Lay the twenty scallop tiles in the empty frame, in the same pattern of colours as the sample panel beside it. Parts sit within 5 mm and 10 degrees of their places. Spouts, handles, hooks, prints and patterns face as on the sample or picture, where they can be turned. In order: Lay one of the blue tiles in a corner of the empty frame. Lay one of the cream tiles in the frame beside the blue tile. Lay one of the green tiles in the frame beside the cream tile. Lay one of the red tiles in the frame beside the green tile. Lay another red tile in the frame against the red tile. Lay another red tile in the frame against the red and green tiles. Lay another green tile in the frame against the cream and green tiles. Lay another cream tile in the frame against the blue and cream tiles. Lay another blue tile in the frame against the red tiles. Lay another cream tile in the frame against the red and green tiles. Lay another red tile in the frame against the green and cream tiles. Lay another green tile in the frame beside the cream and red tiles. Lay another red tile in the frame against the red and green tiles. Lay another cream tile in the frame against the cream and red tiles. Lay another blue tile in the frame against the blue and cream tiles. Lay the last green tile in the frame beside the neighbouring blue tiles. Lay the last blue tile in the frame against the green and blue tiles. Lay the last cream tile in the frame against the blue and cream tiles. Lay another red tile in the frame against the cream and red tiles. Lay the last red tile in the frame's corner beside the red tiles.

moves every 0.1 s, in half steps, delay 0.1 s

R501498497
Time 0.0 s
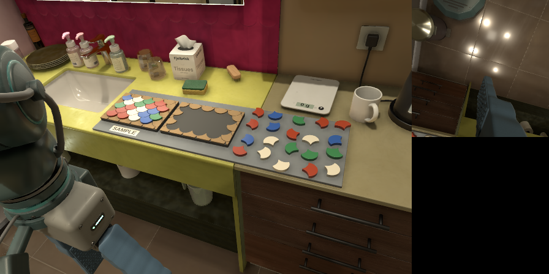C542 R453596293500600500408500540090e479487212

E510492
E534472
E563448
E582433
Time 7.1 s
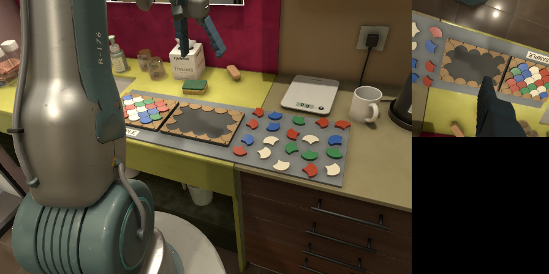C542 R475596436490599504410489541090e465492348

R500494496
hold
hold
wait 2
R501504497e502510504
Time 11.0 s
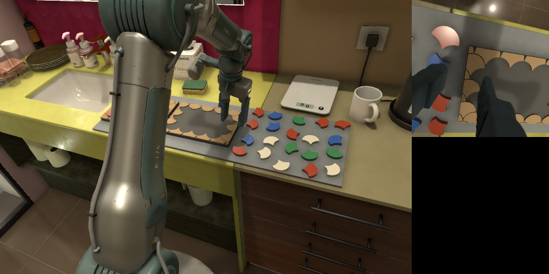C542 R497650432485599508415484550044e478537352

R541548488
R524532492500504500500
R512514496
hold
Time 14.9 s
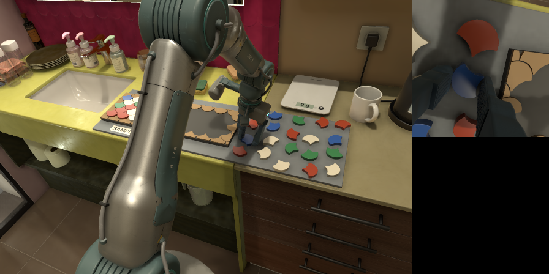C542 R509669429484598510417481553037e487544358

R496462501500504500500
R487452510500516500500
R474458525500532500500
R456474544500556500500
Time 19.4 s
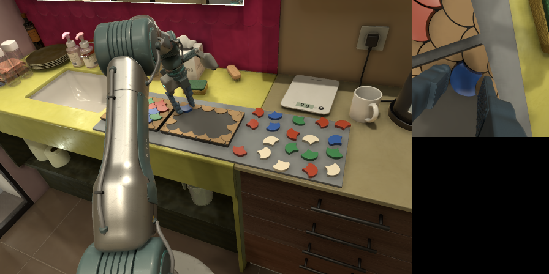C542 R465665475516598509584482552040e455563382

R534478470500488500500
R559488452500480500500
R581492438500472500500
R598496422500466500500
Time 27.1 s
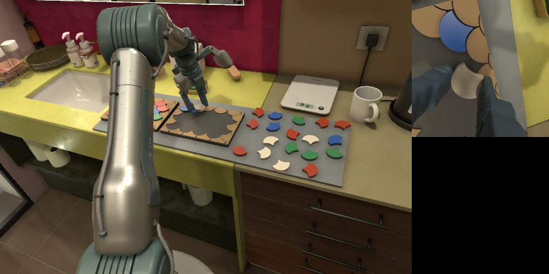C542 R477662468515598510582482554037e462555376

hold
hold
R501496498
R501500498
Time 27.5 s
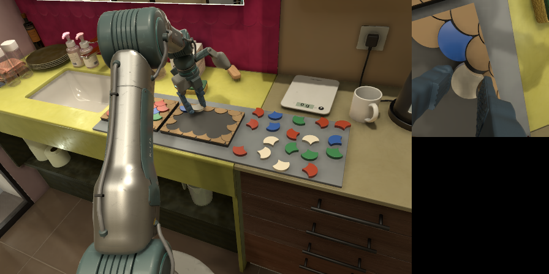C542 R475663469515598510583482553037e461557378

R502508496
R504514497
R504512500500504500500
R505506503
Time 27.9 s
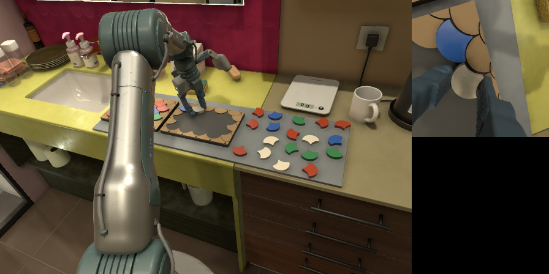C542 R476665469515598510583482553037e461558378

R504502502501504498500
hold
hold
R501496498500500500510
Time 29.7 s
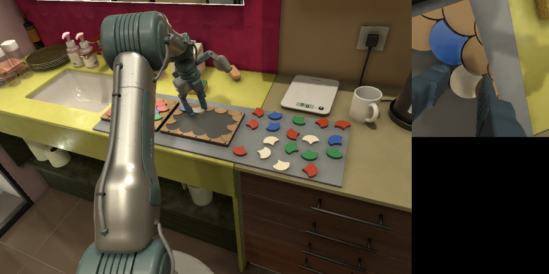C542 R476666470516598510584481551040e461559379

hold
hold
R502484496
R504472496502500501503
R520466492502504501500
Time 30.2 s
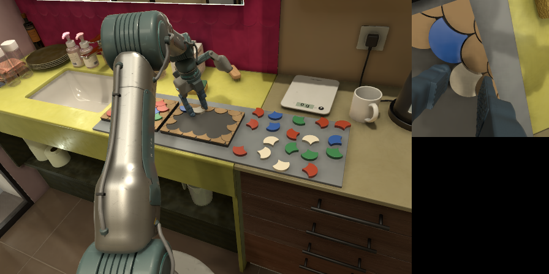C542 R477666470516598510584481551040e461558379

R541474485499510502500
R574484476499516502500
R599492467500522500500
R622496459500526500500
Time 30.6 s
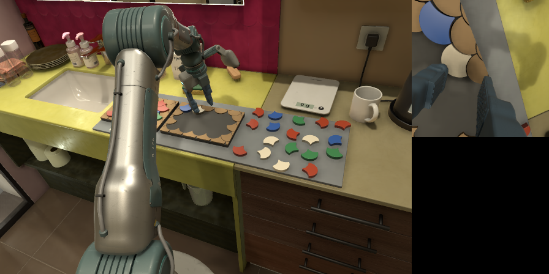C542 R484661468516598509587482545043e465556376

R632498456500528500500
R639498455500530500500
R639496455499530498500
R639496454498530498500
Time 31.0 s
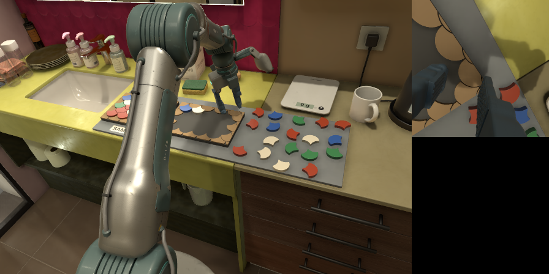C542 R511661459517598506595482527043e477555373

R637498453500530498500
R637498454500530498500
R634498454500530498500
R622502461500526498500
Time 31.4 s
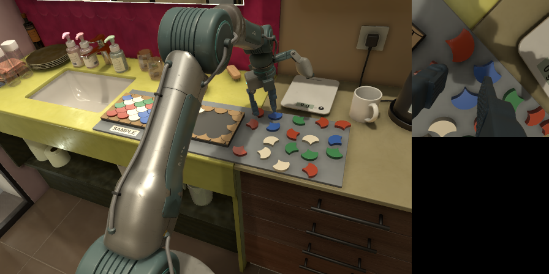C542 R539660451518598502598482507043e490558371

R600508466500522498500
R570514477498516498500
R544516484500510498500
R519512493
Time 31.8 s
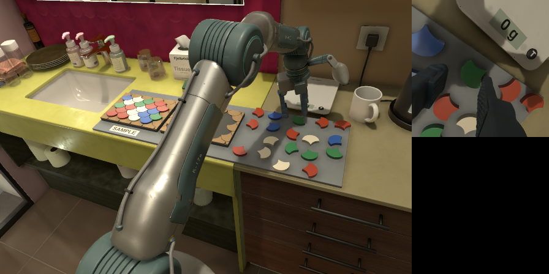C542 R561662444518598498598482491043e502564370

hold
hold
R498496498500500500500
hold
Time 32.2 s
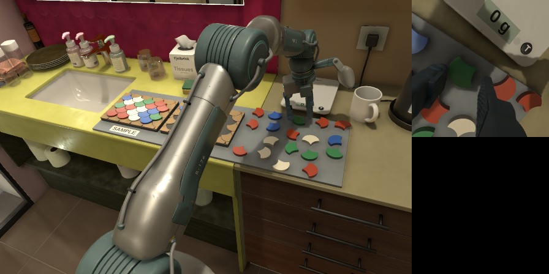C542 R563664443518598498598481489043e503566370

R496504499500498500500
R492516501500496500500
R492522503500496500500
R496520503
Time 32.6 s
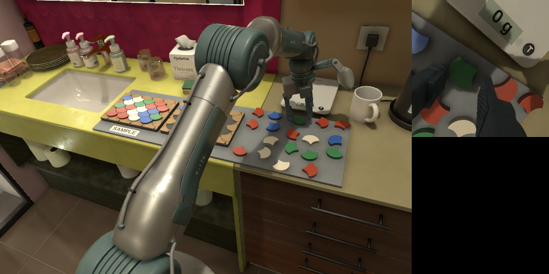C542 R563666443518598498598482490043e503566370

R498514500
hold
R498500498
hold
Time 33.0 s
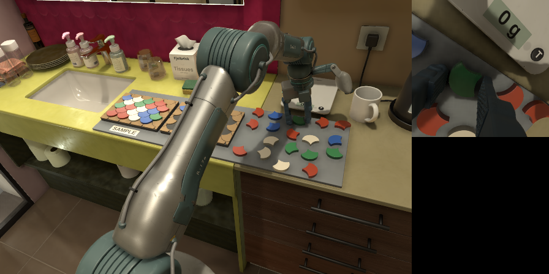C542 R563669444518598498598482491043e504568371

R498498498500500500488
hold
hold
hold
hold
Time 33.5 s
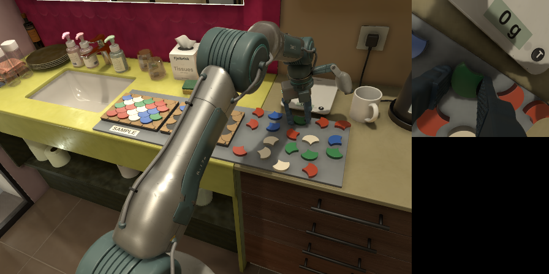C542 R563669444518598498598482491037e504568371

R498496498500500500493
hold
R498496498500500500504
hold
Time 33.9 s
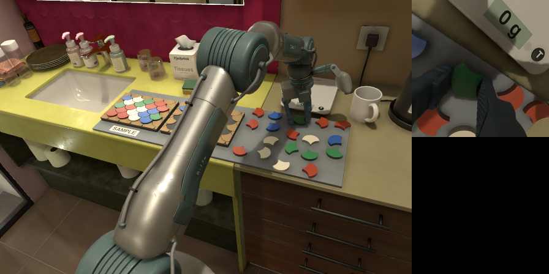C542 R563669444518598498598482491037e504568371

hold
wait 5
R496498499
hold
hold
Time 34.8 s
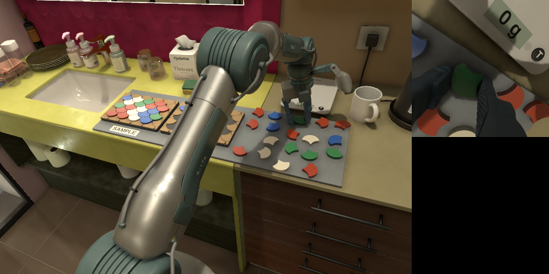C542 R562669444518598498598482491037e504568371

hold
R498478498
R494462501500498498500
R478452504500494498500
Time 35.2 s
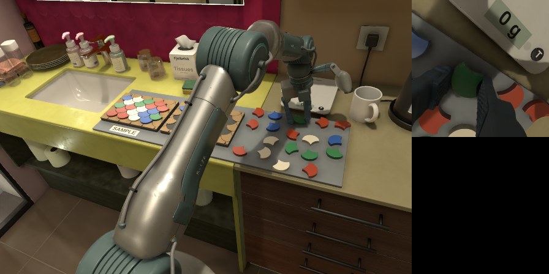C542 R562667444518598498598482491037e503568371

R455458509500488500500
R424472520500480500500
R397486527500474500500
R372496533500468500500
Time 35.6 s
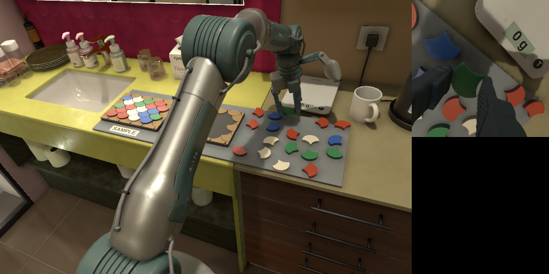C542 R551661447519598500598481502037e498561370

R361496537500464502500
R357496537500462502500
R356496537500464502500
R356498538500464502500
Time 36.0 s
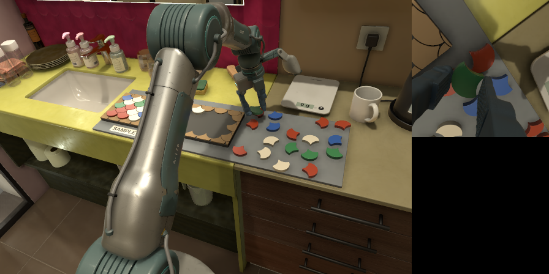C542 R524660454518598505595481526037e484555371

R358498538500464502500
R374498532499466502500
R394500527501472503500
R427508518501480503500
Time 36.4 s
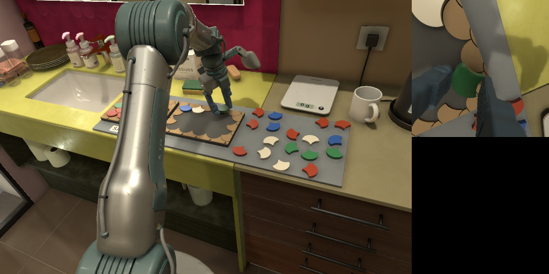C542 R496660462517598508585481549037e471553373

R454516511501488503500
R480512503
R494502499
hold
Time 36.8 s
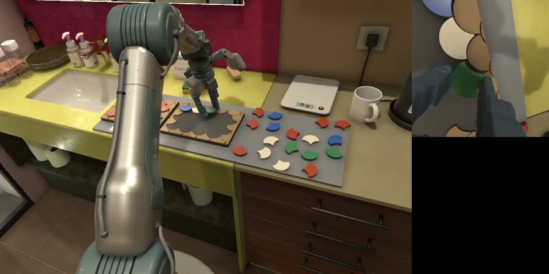C542 R487663464515598510582482555037e467554375

hold
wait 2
R504498498
hold
R504498498
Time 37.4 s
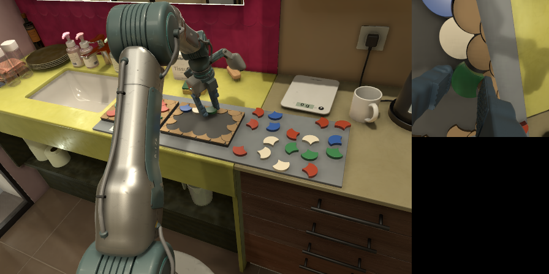C542 R488663464515598510582482555037e467554375

hold
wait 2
R499506497
R501514498501502498500
R503514499501504498500
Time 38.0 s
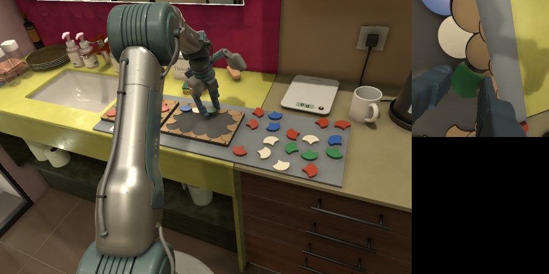C542 R488664464515598510582482555037e467554375

R504506500500506500500
hold
R503500499
hold
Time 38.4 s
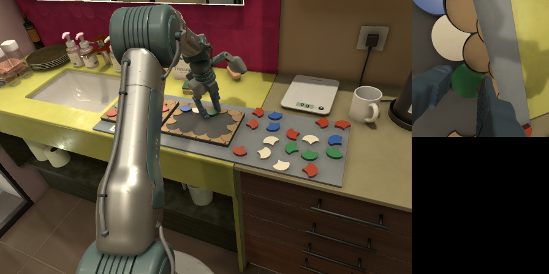C542 R488666464515598509583482552037e467556376

R501498498500500500510
R501496498500500500503
hold
hold
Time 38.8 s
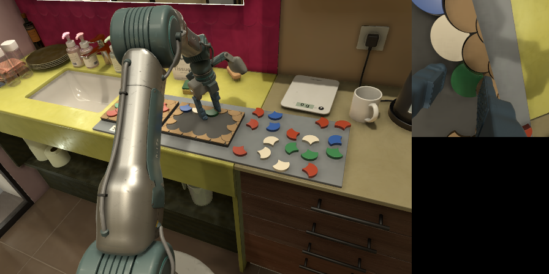C542 R488666465515598509583482552048e467556376

hold
hold
hold
R499484497
R503472495502498501503
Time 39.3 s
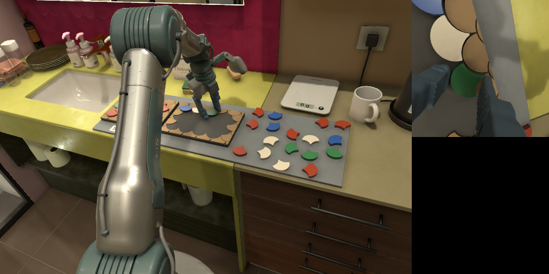C542 R488666465515598509583482552041e467556376

R514468482502490501500
R531472462500478500500
R553482438500458500500
R571490417500442500500
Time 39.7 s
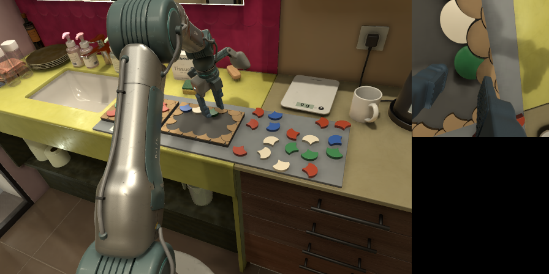C542 R492661460514598511577482561044e468551372

R586498399500430500500
R595498391500424500500
R598498386500420500500
R599496386500418500500
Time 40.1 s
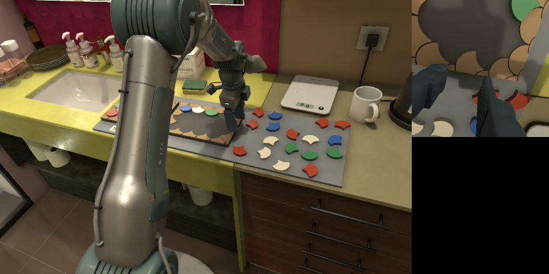C542 R510661440507598517538481590044e477541359

R596498385500418500500
R596498385500418500500
R595498386498418500500
R595498388498420498500
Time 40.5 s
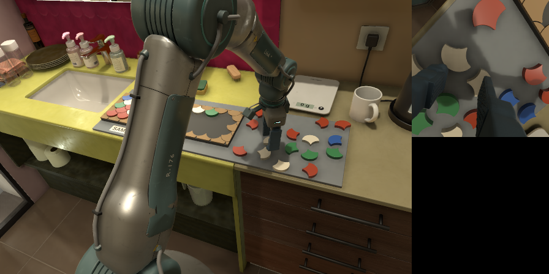C542 R530661417497598519483481597044e489536346

R586502399498428498500
R571508413498438499500
R550514439498456499500
R531518463498472499500
